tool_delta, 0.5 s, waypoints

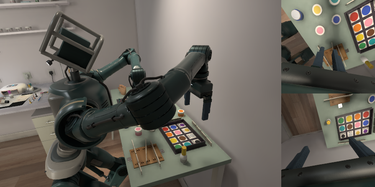R 189 320 531, 0 100 0, -26 0 96, 110. L -28 428 703, 0 100 1, 91 0 -42, 22. Base. Camera 596, -3 41 91, 100 7 0

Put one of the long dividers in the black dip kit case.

R500500500 L382521576500500433500 B500500500
